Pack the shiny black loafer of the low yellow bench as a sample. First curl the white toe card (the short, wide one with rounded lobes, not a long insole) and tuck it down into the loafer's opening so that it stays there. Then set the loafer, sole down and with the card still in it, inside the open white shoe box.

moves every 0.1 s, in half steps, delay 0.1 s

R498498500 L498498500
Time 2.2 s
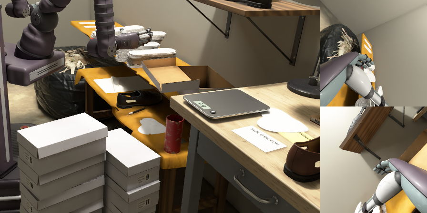C524 R481604704517491598598492482114t515476637i521609641m504609641r487610636l472611618e437526653 L358603825593483531525467409114t515524637i521391641m504391641r487390636l472389618e310521754

R498498498496496498500
R498498496489490495500
R499496492481484492500
R499496490473476489500
R499496488466472486500 L498500498
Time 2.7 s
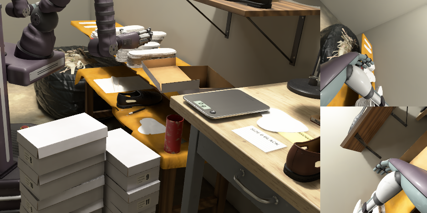C524 R480604704513495599599489487114t515476637i521609641m504609641r487610636l472611618e436525654 L358603826593483531525467409114t515524637i521391641m504391641r487390636l472389618e309521754

R499496488462470486500
R499496488460468484500
R499496488460468484500
R499498488460468484500
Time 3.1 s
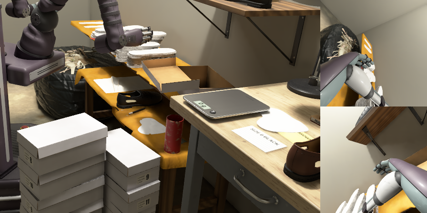C524 R480605703497514599598481505114t515476637i521609641m504609641r487610636l472611618e432521657 L358603825593483531525467409114t515524637i521391641m504391641r487390636l472389618e310521754

R497500490462468484500
R493504491462468486500
R491510491462468486500
R487516489462468486500
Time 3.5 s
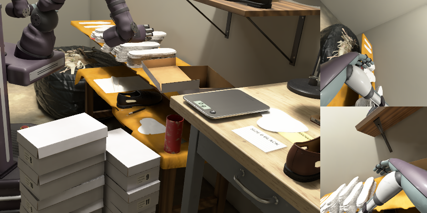C524 R479606701482535592593476527114t515476637i521609641m504609641r487610636l472611618e428518660 L358603825593483531525467409114t515524637i521391641m504391641r487390636l472389618e310521754

R483520490462468484500t500501500i500499500m500499500r500499500l500499500
R481526488460470486500t500503501i500498500
R477530488459470488500t500509503i500494501m500496500r500499500
R475536489457472491500t500499500i500499500m500499500
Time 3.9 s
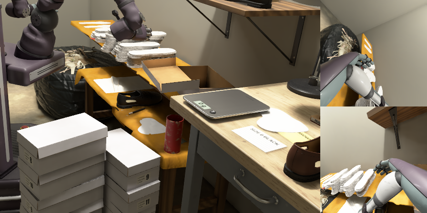C524 R476611698470555578585477548114t515477638i521608641m504609641r487609636l472610618e425516662 L358603825593483531525467409114t515524637i521391641m504391641r487390636l472389618e310521754

R470540487455474493500t500497499i500502500
R466546488453476495500
R462552488453476497500
R460558486453476497500
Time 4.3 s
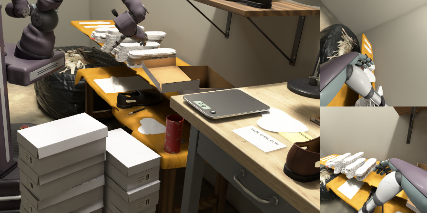C524 R471618695463573558576488564114t515477638i521608641m504608641r487609636l472610618e422514665 L358603825593483531525467409114t515524637i521391641m504391641r487390636l472389618e310521754

R458564486453476495500
R456568485453476495500
R456570487453476495500
R460572484453476497500
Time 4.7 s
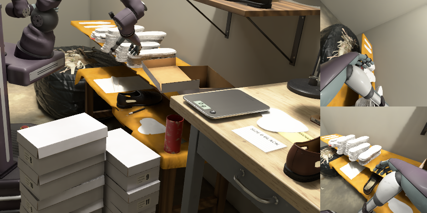C524 R465629692458585532567505574114t515477638i521608641m504608641r487609636l472610618e419512667 L358603825593483531525467409114t515524637i521391641m504391641r487390636l472389618e310521754

R466572486453476497500
R472572485453476495500
R478572484453476495500
R484574482455478491500
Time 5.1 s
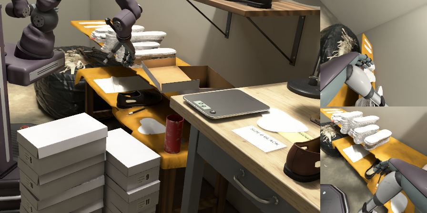C524 R459641688457590504557524579114t515477638i521608641m504608641r487609636l472610618e420512668 L358603826593483531525467409114t515524637i521391641m504391641r487390636l472389618e310521754

R491582477460482484500
R505592471467486473500
R518602464474492463500
R536604462477494456500
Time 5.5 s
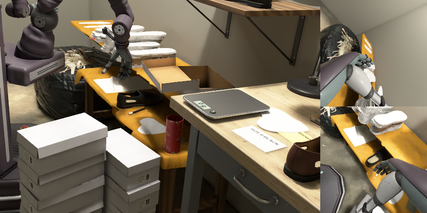C524 R458655683464591479551539577114t515477638i521608641m504608641r487609636l472610618e425515669 L358603826593483531525467409114t515524637i521391641m504391641r487390636l472389618e310521754

R550598460481496454500
R560592461481496452500
R564584459481496452500
R561574455483492454500
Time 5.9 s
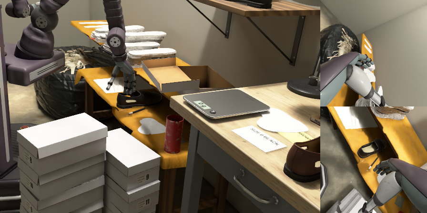C524 R466671677486594468557534574114t515477638i521608641m504608641r487609636l472610618e437522671 L358603826593483531525467409114t515524637i521391641m504391641r487390636l472389618e310521754

R556558456492484461500
R548544459501474470500
R540530463512464477500
R535520466516458482500
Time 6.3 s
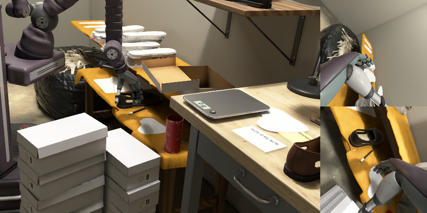C524 R477682671509592462559526577114t515477638i521608641m504608641r487609636l472610618e448532672 L358603826593483531525467409114t515524637i521391641m504391641r487390636l472389618e310521754

R529510469521456486500
R525502471521454488500
R523498469521454488500
R523494469519454488500
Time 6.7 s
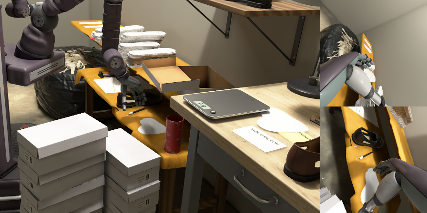C524 R483684667525594475541514590114t515477638i521608641m504608641r487609636l472610618e450537659 L358603826593483531525467409114t515524637i521391641m504391641r487390636l472389618e310521754

R521492470519454488500
R517494474519456490500
R514494478515464490500
R508496483511474495500
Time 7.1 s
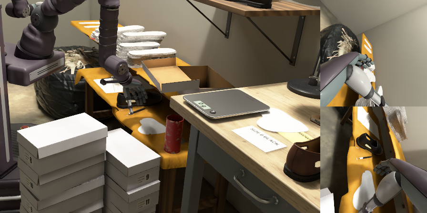C524 R488684663535593492517502598114t515477638i521608641m504608641r487609636l472610618e449540648 L358603825593483531525467409114t515524637i521391641m504391641r487390636l472389618e310521754

hold
hold
hold
hold
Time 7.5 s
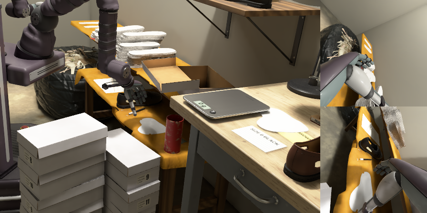C524 R489683662537593501506497600114t515477638i521608641m504608641r487609636l472610618e449542644 L358603825593483531525467409114t515524637i521391641m504391641r487390636l472389618e310521754

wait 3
R498498500
hold
hold
R509512509500500504500
R520528520501500510500
R531544529500498516500
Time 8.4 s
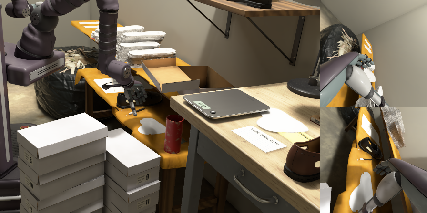C524 R490684662536593501506497600114t515477638i521608641m504608641r487609636l472610618e449542644 L358603825593483531525467409114t515524637i521391641m504391641r487390636l472389618e310521754

R536552532500498518500
R538556536500498520500
R538556534500500520500i500499500r500499500l500500501
R537550530
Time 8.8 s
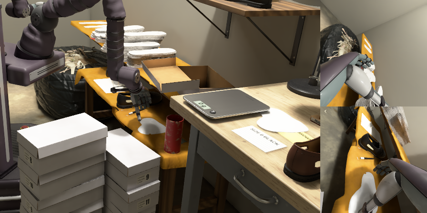C524 R495693668526596501505497600114t515477638i521608641m504608641r487609636l472610618e454550645 L358603825593483531525467409114t515524637i521391641m504391641r487390636l472389618e310521754

R535542524501500510500
R532534521500500504500
R530530517
R524528514
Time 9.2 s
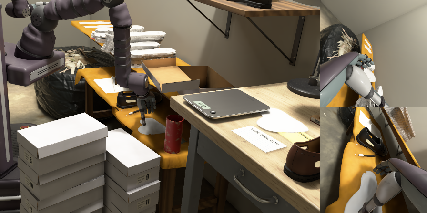C524 R500700672521598502506497600114t515477638i521607641m504608641r488608636l472610619e459558646 L358603825593483531525467409114t515524637i521391641m504391641r487390636l472389618e310521754

R519524510
R511516507
hold
hold
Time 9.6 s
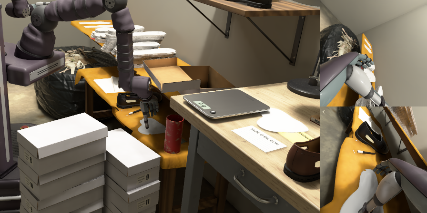C524 R504704674521598501506497600114t515477638i521607641m504608641r488608636l472610619e462563647 L358603825593483531525467409114t515524637i521391641m504391641r487390636l472389618e310521754

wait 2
R498502498
R500506498
R500512498
R500516500
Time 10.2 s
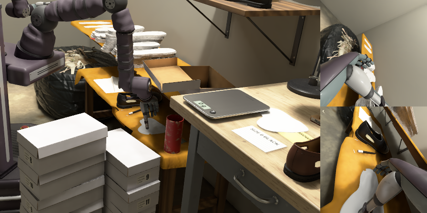C524 R504705674521598501506497600114t515477638i521607641m504608641r488608636l472610619e462564647 L358603825593483531525467409114t515524637i521391641m504391641r487390636l472389618e310521754

R498516500
R498518500
Rt500501501
Rt500502501
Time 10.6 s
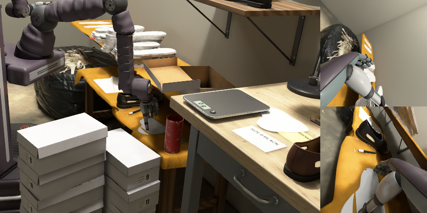C524 R504706674521598502505496600114t515476637i521607641m504608641r488608636l472610619e462565647 L358603825593483531525467409114t515524637i521391641m504391641r487390636l472389618e310521754

R500514498t500512502i501489500m500488500r500488500l501484502
R500512498t500515502i501488500
Rt500516502i501487500m500488500r500488500l500488500
Ri501484501m500488500r500488500
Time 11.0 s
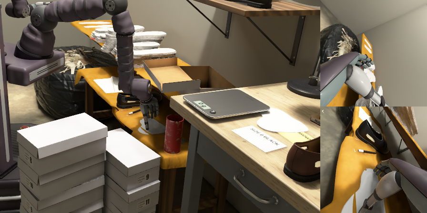C524 R504706674521598503506496600108t514479636i520605639m504598641r488598636l473595621e463566647 L358603825593483531525467409114t515524637i521391641m504391641r487390636l472389618e310521754

Rt501499503i500484501m500495500r500495500l500496500
R497514494t501499501i500487501m500495500r500495500l500496500
R498514496t502508502i500493501r500496500l500496500
Rt502523505i500488501m500494499
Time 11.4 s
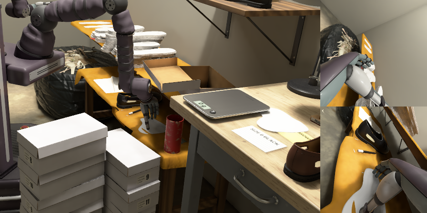C524 R504706675521598502505497600097t513480639i521595640m504589641r488589636l473590621e463565647 L358603826593483531525467409114t515524637i521391641m504391641r487390636l472389618e310521754

Rt503537505i500481500m500492498
R498512496t503539504i499477499m500492498
Rt503536502i500480499m500493499r500498500l500498500
Rt504534499i500484498m500494500r500495500l500495500
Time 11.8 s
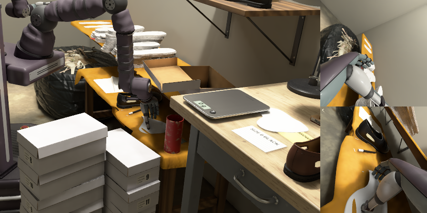C524 R504705673521598500506498600076t511492641i520585640m504579639r488585636l473588621e462564647 L358603825593483531525467409114t515524637i521391641m504391641r487390636l472389618e310521754

R497516506t506531498i500487499m500494500r500494500l500494500
R497516506t506525498i500490499m500494500r500493500l500493500
Rt507515498m500494500r500492500l500492500
Rt506508499i500495500m500494501r500490500l500490500
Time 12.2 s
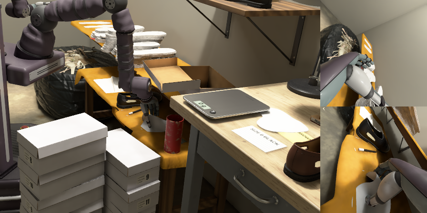C524 R504705673522598499506500600046t509511641i520571639m504572639r488578636l473581621e462564647 L358603825593483531525467409114t515524637i521391641m504391641r487390636l472389618e310521754

Rt506505499m500494501r500490500l500490500
Rt506504500m500495501r500492500l500492500
Rt506504500i500498501m500495500r500493500l500494500
Rt506507500i500497501m500495500r500495500l500495500
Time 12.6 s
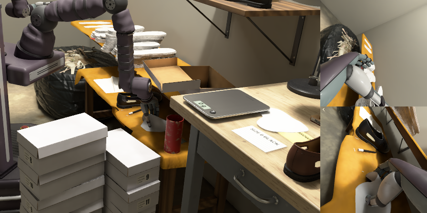C524 R504706674522598500506498600042t509509640i520567639m504566640r488566636l473568621e462565647 L358603826593483532525467409114t515524637i521391641m504391641r487390636l472389618e310521754

R496510498t506516498i500493499m500493498r500496500
R496508498t507527496i500488498m500491498r500497500l500497500
R496506498t507527495i500488497m500490497r500496500l500497500
R494504501t506522495i500489497m500490498r500494500l500495500
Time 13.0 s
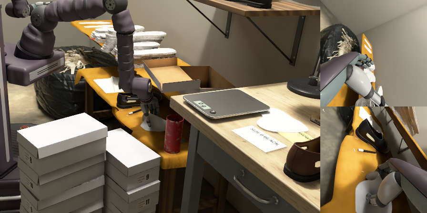C524 R504706673521598501506498600027t511518638i520561638m504560639r488561636l473563621e462565647 L358603825593483531525467409114t515524637i521391641m504391641r487390636l472389618e310521754

R496502500t504517496i500489498m500490499r500493500l500493500
Rr500493500l500493500
Rt502513497i499491498m501493499r500494499l500493500
Rt502514496i499490498m501493499r500494499l500493500
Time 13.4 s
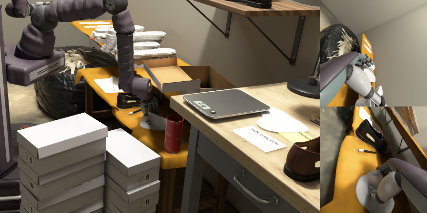C524 R504706674521598501506498600003t515533636i521551637m504550638r488553636l473556621e462565647 L358603825593483531525467409114t515524637i521391641m504391641r487390636l472389618e309521754

Rt502515496m500494499l500494499
Rt503516495i499490497m500494499r500496500l500495499
Rt503517495i499490497m500494499r500496500l500495499
Rt503518494i499489496m500493498
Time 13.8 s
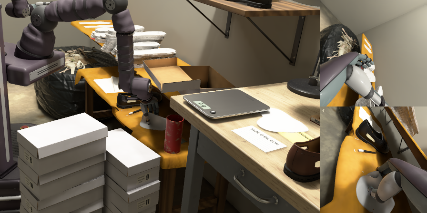C524 R504706674521598501506498600000t514533637i520548638m504545639r487546636l472550621e462565647 L358603825593483531525467409114t515524637i521391641m504391641r487390636l472389618e309521754

Rt503519494r500497500l500496500
R498504498t503520494i499488496m501493498
R496492498500500498500
R487476493499500494500t503521493m501492497
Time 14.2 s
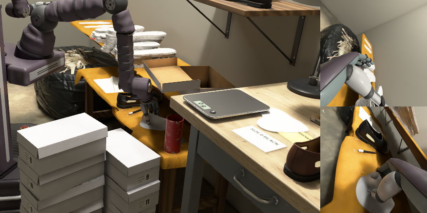C524 R504705674521598501506497600000t514532638i520547639m504544640r487543636l472546621e462565647 L358603825593483531525467409114t515524637i521391641m504391641r487390636l472389618e310521754

R477460492501500488500t503522492i499487494
R468450499502494482500t503523492
R463448512506488479500m500492496
R463454530508476479500t502518494i500489495m500493497
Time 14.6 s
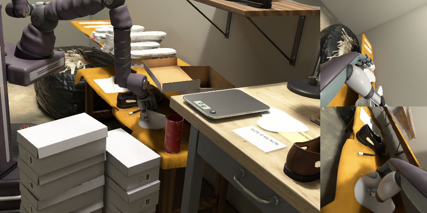C524 R501700673528596502504497600000t514532638i520547640m505543640r487542636l472545621e460559647 L358603825593483531525467409114t515524637i521391641m504391641r487390636l472389618e310521754

R464462540510468479500t502511497i500493497m500495498
R465468552512460479500t501509498i500494498
R466472556514458478500t501510497m500495498
R466474560514456478500t501513496i499492497
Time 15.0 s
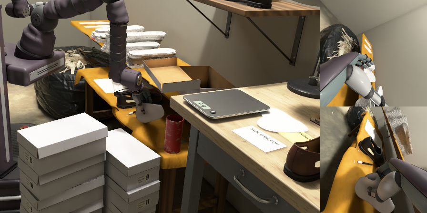C524 R496693680537592513486492599000t515531639i521546640m504543641r487542636l472545621e458554646 L358603825593483531525467409114t515524637i521391641m504391641r487390636l472389618e309521754

R466474560514456478500t501516495i499491496m500494497
R467476562514458480500t502519494i499490496m500493497e500500498
R463474568513464487500t501515496i499492497m500494498e500496504
R459470587506476501500t501511497i499494497m501496498e500486522
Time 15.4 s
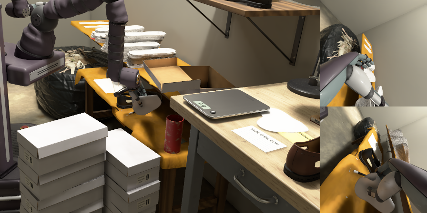C524 R491689691543586529462488592000t515531639i521546640m504542641r487542636l472545621e457554647 L358603825593483531525467409114t515524637i521391641m504391641r487390636l472389618e309521754

R456466599501488512500m501496498
R460468595498496516500t501512497i499494497
R468474574498500514500
R481484544499500510500
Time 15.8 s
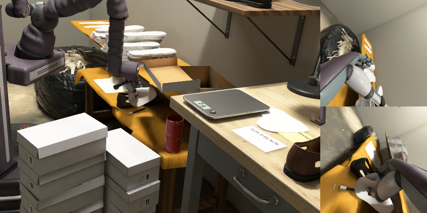C524 R485685706536587533456485589000t515531639i521546640m504542641r487542636l472545621e457551651 L358603826593483531525467409114t515524637i521391641m504391641r487390636l472389618e310521754

R488492521
hold
hold
hold
R492502517504498504500
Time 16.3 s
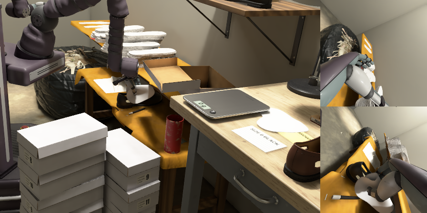C524 R482684710533588533456484589000t515531639i521546640m504542641r487542636l472545621e457549654 L358603825593483531525467409114t515524637i521391641m504391641r487390636l472389618e310521754

R484506536507496507500
R476510553511494509500
R472510559511494509500
R472512555509494507500
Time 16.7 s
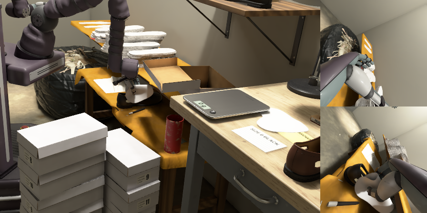C524 R481685714530588536456480587000t515531639i521546640m504542641r487542636l472545621e459551655 L358603826593483531525467409114t515524637i521391641m504391641r487390636l472389618e310521754

R473516551509496505500
R480522536506496503500
R484526524508496503500
R489520513506496503500t500509498i499496498m500499498r500502500l500502500
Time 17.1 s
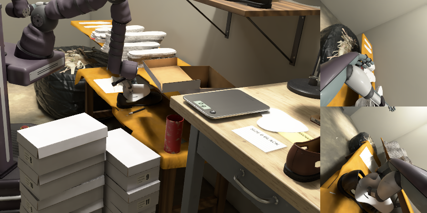C524 R477687723526588541454474585000t515531639i521546640m504543641r487542636l472545621e462556656 L358603826593483531525467409114t515524637i521391641m504391641r487390636l472389618e310521754

R491512509506498503500t500503499i500503499m500507499r500509500l500506500
R493502507504498502500t500499500i500507500m500511500r500510500l500511500
R493498507504498502500t500498500i500508500m500511500r500510500l501510499
R495496507504498502500t501496500i500508500m500508500r500507500l501509499
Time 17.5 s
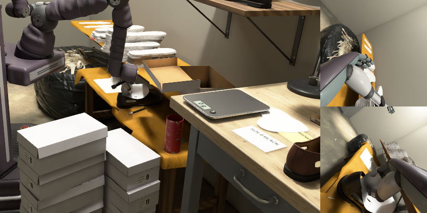C524 R475690725524587544453471583005t514530639i521551640m504549640r487550636l472553621e463560656 L358603826593483531525467409114t515524637i521391641m504391641r487390636l472389618e310521754

R495496507t501494500i500508500m500506500r500507500l501509499
R495496509t501494500i500505500l500508499
R493496509t501493500i500503500m500505500r500505500l500506500
R493498511t501494501m500503500l499501501
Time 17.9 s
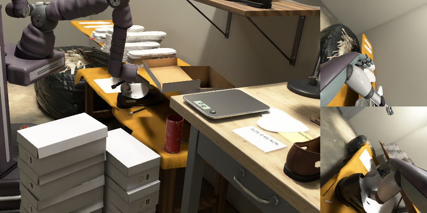C524 R474689727523586545452469582020t514524639i521561640m504559640r487560636l473565620e464560657 L358603826593483531525467409114t515524637i521391641m504391641r487390636l472389618e310521754

R493498511t501493501i500503500m500504500r500505500l500501501
R493498511498502498500m500503500r500503500
R493498511t501494500i500504500m500505500r500504500l500503500
R493498511i500503500
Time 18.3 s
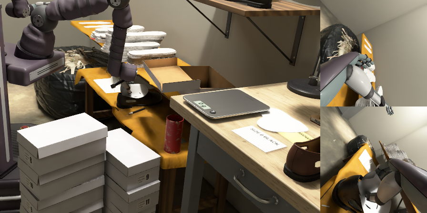C524 R474689728523586545453469583032t515517640i521564640m504564640r487565636l473567621e464560657 L358603826593483531525467409114t515524637i521391641m504391641r487390636l472389618e310521754

R493498511498500500500t502495499i500505500m500504500r500504500l500504500e500502500
R493500511498500500500i500503500l500503500
R495502509m500502500
R495508509496502498500t501500501
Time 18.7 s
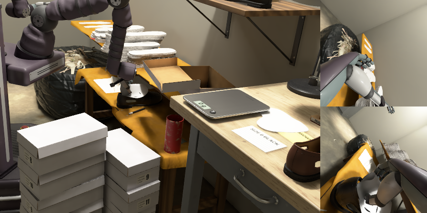C524 R473689730524587544453471583042t515511639i521569640m504569640r487569636l473572621e464560658 L358603826593483531525467409114t515524637i521391641m504391641r487390636l472389618e310521754

R495516511496504496500t501498501i500503500m500504500r500503500l500504500
R495524513494504497500m500503500
R495530513494504497500t502498500
R495534511492504497500i500501500
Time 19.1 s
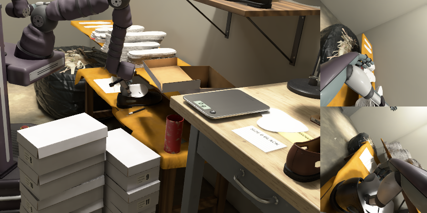C524 R472691731526587541454473585047t513510639i521571640m504572641r487572636l473575621e464561659 L358603825593483531525467409114t515524637i521391641m504391641r487390636l472389618e309521754

R495536509492504497500t505496500i500504500m500503500r500504500l500503500
R495536509492504497500t506496501
R495534509492504499500t507496501i500502500
R497528506
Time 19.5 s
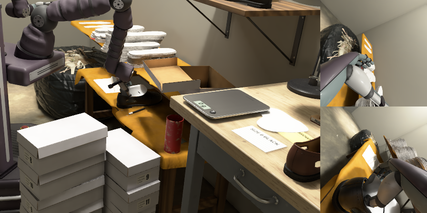C524 R472696733529588537455479587051t511509639i521575641m504575641r487576636l473578621e466563662 L358603825593483531525467409114t515524637i521391641m504391641r487390636l472389618e310521754

Rt509497501
Rt511497501
Rt512497501
Rt513497501
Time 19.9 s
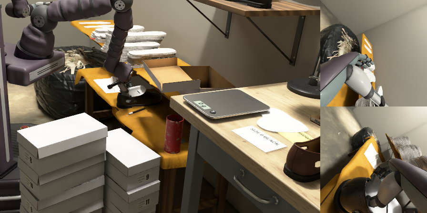C524 R472698734530589534456482588052t510508639i521575641m504575641r487576636l473579621e466564664 L358603825593483531525467409114t515524637i521391641m504391641r487390636l472389618e310521754

Rt513497501
R496500498t514497501
R496480498
R496460496502496502500t514497501
R495442494504488500500t511498500
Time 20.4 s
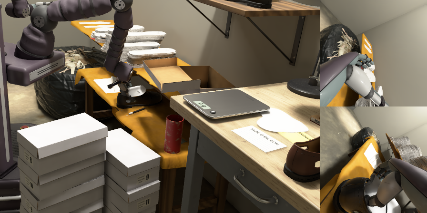C524 R472697734530589534456482588053t515508640i521575641m504575641r487576636l473579621e466563664 L358603826593483531525467409114t515524637i521391641m504391641r487390636l472389618e309521754

R499440494506480495500t503499500
R502450496509474493500t493502500e485474475
R508478499513476493500t490505500i500499500m500499500r500493500l500494500
R516510502517482492500t492512499i500495499m500497499r500497500l500498500
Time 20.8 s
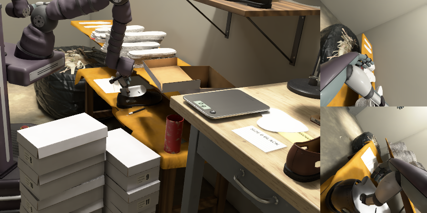C524 R472689733528588538448481583054t524506640i521575641m504575641r487577636l473579621e463557662 L358603826593483531525467409114t515524637i521391641m504391641r487390636l472389618e309521754

R521530504517488494500t496504499i500498500m500499500
R519538506514492498500t499509498i500495499m500497499r500497500l500497500
R517536506510494501500t499499500i500499500m500499500r500495500l500495500
R517536506508496503500t499493501i500502500m500501500r500502500l500501500
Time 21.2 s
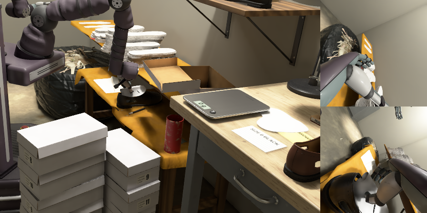C524 R475691734527583548440476577040t516517639i521571640m504573640r487572636l473575621e465563659 L358603825593483531525467409114t515524637i521391641m504391641r487390636l472389618e310521754

R517538508506496503500t500489502i500503501l500504500
R517544508506496503500t501487502
R515540508t502485502
R513532507504498504500t504484502
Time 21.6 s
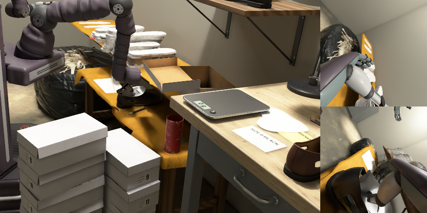C524 R477695735526582552439472574040t512518638i521573641m504574640r487574636l473576621e467569659 L358603825593483531525467409114t515524637i521391641m504391641r487390636l472389618e310521754

Rt506483503
R507522505t508483503
Rt509484502 L500498500
Rt511485502
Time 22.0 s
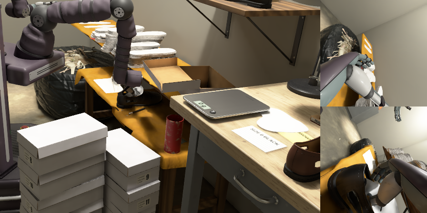C524 R477697736525581553438471573045t509514639i521573641m504574640r487574636l473577621e468571659 L358603825593483531525467409114t515524637i521391641m504391641r487390636l472389618e310521754

R504514504498500502500t512486501
R502498504494502499500t514486501
R496480504489502493500t513485501i500502500m500502501r500502500l500502500
R488462499485498492500t513486501e483440506
